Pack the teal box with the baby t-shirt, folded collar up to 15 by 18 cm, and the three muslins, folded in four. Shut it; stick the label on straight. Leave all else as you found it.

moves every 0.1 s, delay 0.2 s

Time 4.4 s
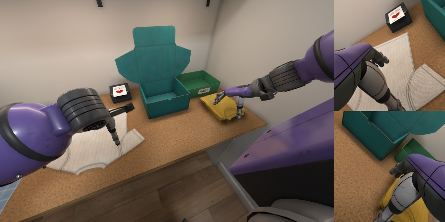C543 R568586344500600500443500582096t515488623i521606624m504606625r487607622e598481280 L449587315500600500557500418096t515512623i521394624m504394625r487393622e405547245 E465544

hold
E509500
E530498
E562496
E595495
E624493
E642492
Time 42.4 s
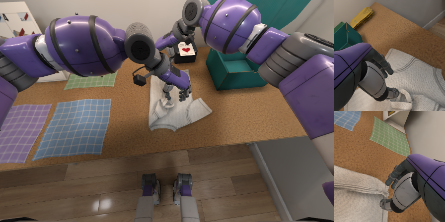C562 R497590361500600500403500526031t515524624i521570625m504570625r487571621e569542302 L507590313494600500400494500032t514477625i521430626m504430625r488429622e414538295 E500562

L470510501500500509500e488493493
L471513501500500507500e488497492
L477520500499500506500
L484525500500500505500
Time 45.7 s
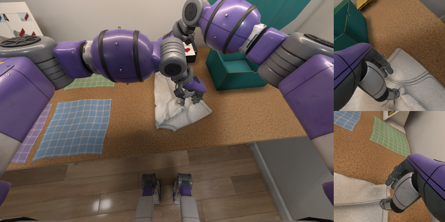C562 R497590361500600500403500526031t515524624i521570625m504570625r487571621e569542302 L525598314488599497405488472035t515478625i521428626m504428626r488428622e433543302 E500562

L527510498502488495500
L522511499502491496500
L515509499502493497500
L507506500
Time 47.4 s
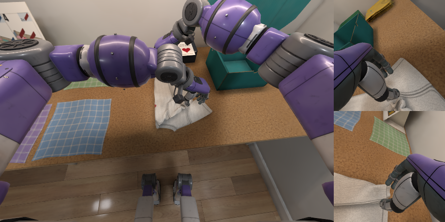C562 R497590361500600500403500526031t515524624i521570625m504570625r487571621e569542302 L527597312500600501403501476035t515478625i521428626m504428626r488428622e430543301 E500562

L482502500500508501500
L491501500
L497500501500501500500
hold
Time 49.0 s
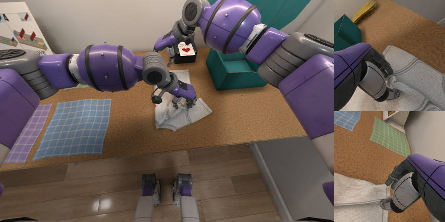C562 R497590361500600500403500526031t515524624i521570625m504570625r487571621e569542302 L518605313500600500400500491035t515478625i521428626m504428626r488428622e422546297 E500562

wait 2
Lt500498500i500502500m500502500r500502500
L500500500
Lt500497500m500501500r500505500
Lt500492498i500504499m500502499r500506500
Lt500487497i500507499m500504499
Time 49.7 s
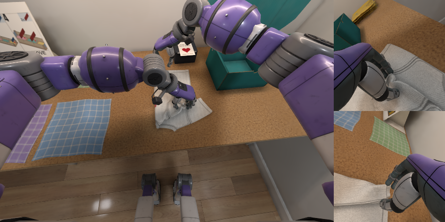C562 R497590361500600500403500526031t515524624i521570625m504570625r487571621e569542302 L518606313500600500400500491033t516477625i521429626m504429626r488429622e422547297 E500562

Lt501485496i500508498m500505498r500503500
Lm500504499r500502500
Lt500493499i500504499m500503500r500503500
Lm500502500
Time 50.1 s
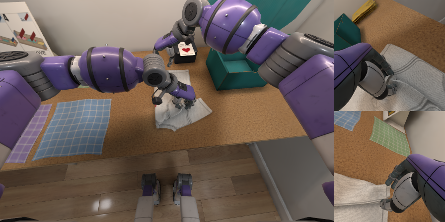C562 R497590361500600500403500526031t515524624i521570625m504570625r487571621e569542302 L518606313500600500400500491015t516465622i521436624m504433624r488435622e422547297 E500562

Li500503500m500502500r500502500
Lt500497499i500503500m500503500r500503500
Li500503500m500503500
Lt500496499i500503500m500503500r500503500
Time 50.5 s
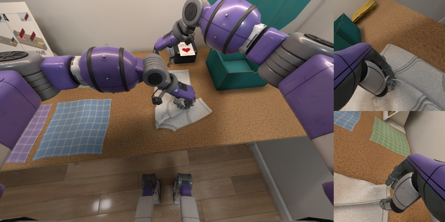C562 R497590361500600500403500526031t515524624i521570625m504570625r487571621e569542302 L518606313500600500400500491006t516459621i521440624m504436624r488438622e422547297 E500562

Li500503499
Li500504499m500502500r500502500
Lt501496499m500502500r500502500
Li500505499
Lt500495499m500502500r500502500
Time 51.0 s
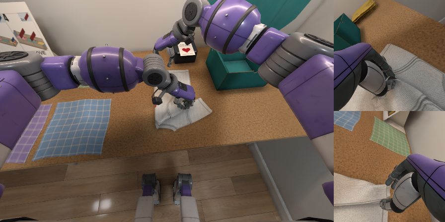C562 R497590361500600500403500526031t515524624i521570625m504570625r487571621e569542302 L518606313500600500400500491001t516458621i521442624m504441624r488442622e422547297 E500562

hold
Lt500494498i499506498r500502500
Lt500494498m500502499
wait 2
Lt501494498
hold
Li500507498
Lr500501500
hold
Lt501493498m500501500
L499497500
L496492500
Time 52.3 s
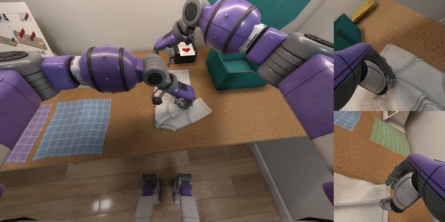C562 R497590361500600500403500526031t515524624i521570625m504570625r487571621e569542302 L518606313500600500400500491000t516457622i521442625m504444623r488446622e422547297 E500562

L493487500i499508498m500501500r500501500
L490483500t500493497e490486499
L487482500m500502500
L485482500t501492497i500508497r500501500
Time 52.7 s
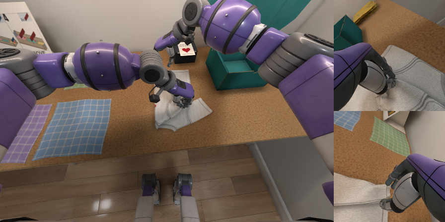C562 R497590361500600500403500526031t515524624i521570625m504570625r487571621e569542302 L516602313500600500400500491000t516457622i521442625m504444624r488446622e420545297 E500562

L484483500t501491497i500508497
L483484500
L482485500
L481486500
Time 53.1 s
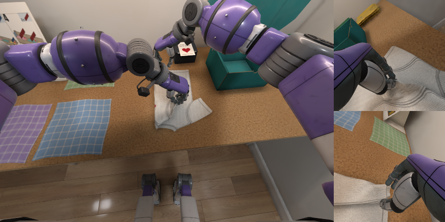C562 R497590361500600500403500526031t515524624i521570625m504570625r487571621e569542302 L509595313500600500400500491000t516457623i521443625m504445624r488447622e414540295 E500562

L480487500m500502499
L480489501
L480490500
L479490500
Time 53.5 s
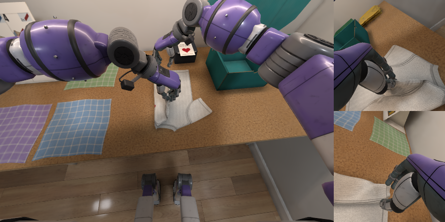C562 R497590361500600500403500526031t515524624i521570625m504570625r487571621e569542302 L501589313500600500400501491000t516457623i521442625m504445624r488447622e407537291 E500562

L478490500
L478493500
L477495500e485493486
L477498500
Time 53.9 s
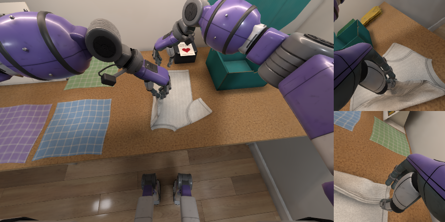C562 R497590361500600500403500526031t515524624i521570625m504570625r487571621e569542302 L492585313501600500400501491000t516457623i521442625m504445624r488448622e400535286 E500562

L477500501
L477502500
L479502500
L484503500
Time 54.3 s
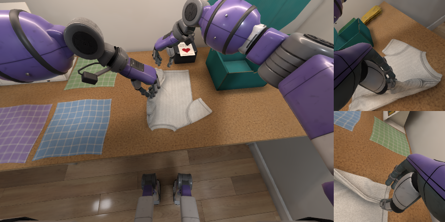C562 R497590361500600500403500526031t515524624i521570625m504570625r487571621e569542302 L482584313501600500400501491000t516457623i521442625m504445624r488447622e394533279 E500562

L491502501
L497501500
hold
hold
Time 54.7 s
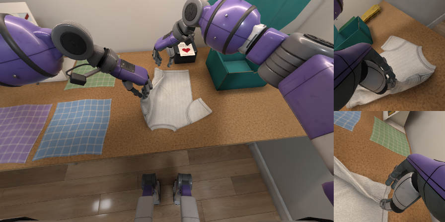C562 R497590361500600500403500526031t515524624i521570625m504570625r487571621e569542302 L477585313500600500400500491000t516457623i521442625m504445624r488447622e390533275 E500562

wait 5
L501504500
L503509500
L507513500
L510514500
L513512500
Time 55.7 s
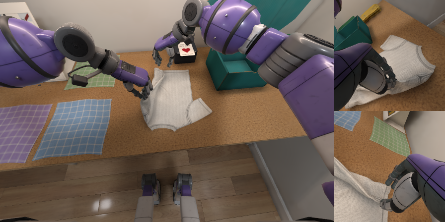C562 R497590361500600500403500526031t515524624i521570625m504570625r487571621e569542302 L477587313500600500400500491000t516457623i521442625m504445624r488447622e390534275 E500562

L514511500
L516510500
L517510500e511503512
L517510500
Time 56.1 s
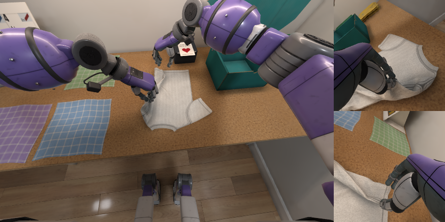C562 R497590361500600500403500526031t515524624i521570625m504570625r487571621e569542302 L482592313500600500400500491000t516457623i521442625m504445624r488448622e393537278 E500562

L516510500
L516510500
L516510500500500500500
L516510500
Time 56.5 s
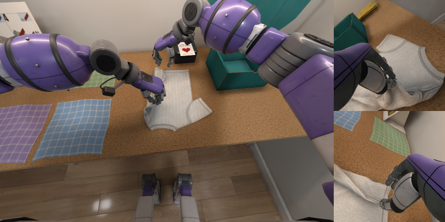C562 R497590361500600500403500526031t515524624i521570625m504570625r487571621e569542302 L489596313500600500400500491000t516457623i521442625m504445624r488448622e398539283 E500562

L515510499
L511508500
L508505500
hold
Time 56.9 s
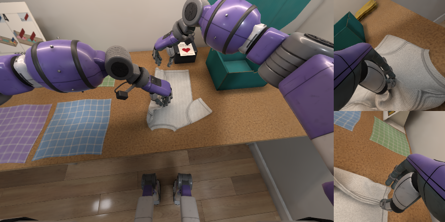C562 R497590361500600500403500526031t515524624i521570625m504570625r487571621e569542302 L496601313500600500400500491000t516457623i521442625m504445624r488448622e403542287 E500562

L502501500
L500500500
hold
hold
hold
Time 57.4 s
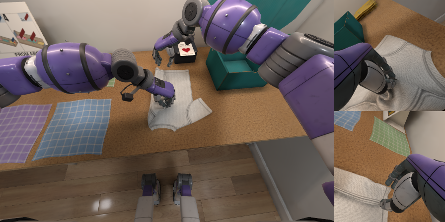C562 R497590361500600500403500526031t515524624i521570625m504570625r487571621e569542302 L498602313500600500400500491000t516457623i521442625m504445624r488448622e405543288 E500562

L503503500
L506506501
L507508501
L507507501
L506503500t500495498i499506498m501500500r500499500
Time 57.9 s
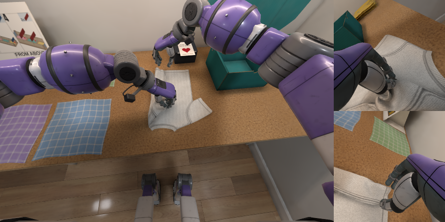C562 R497590361500600500403500526031t515524624i521570625m504570625r487571621e569542302 L499604313500600500400500491000t516457623i521442625m504445624r488448622e406544289 E500562

L504500500t500503501i499501500m500497501r500495500
L503499500t499510502i500497500m500494501r500491500
L503499501i500498500m500496501r500494500
L504498501t500511501i500494500m500493501r500493500
